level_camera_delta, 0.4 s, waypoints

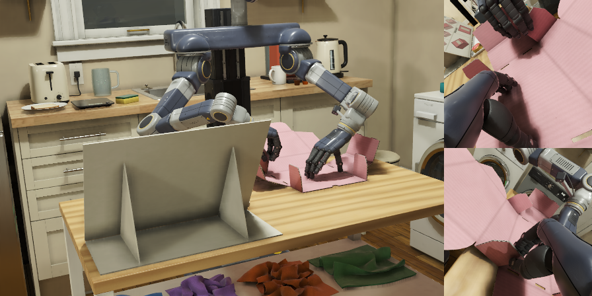R 122 431 1664, 16 97 16, 91 -21 37, 1, tips 15 37 125, 21 53 125, 5 53 126, -13 52 121, -27 49 109. L 294 478 1631, -7 100 7, 92 4 39, 96, tips 15 12 122, 21 -105 124, 4 -107 125, -12 -107 122, -28 -104 102. Base. Camera 494, -1 23 97, 100 5 0

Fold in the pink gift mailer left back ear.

R500500500501500500523t500486500i500515500m500516500r500512500l498519500 L501514503501501499493t495495501i500500500m501506502r500501500l500501500 B500500500
